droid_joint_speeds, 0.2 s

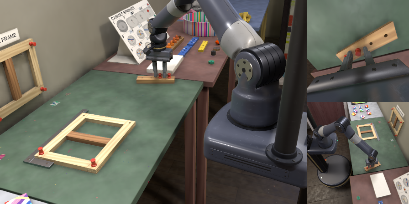R joints 29 60 63 0 57 52, 556 -271 36, 0 0 -100, 99 17 0, 32. Torso joints 541. Base. Camera -142 884 615, 48 -74 -47, -85 -52 -5

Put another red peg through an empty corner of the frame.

[0.00, 0.01, 0.00, 0.00, 0.00, 0.00, 1.00, 0.000, 0.000, 0.000, 0.00]
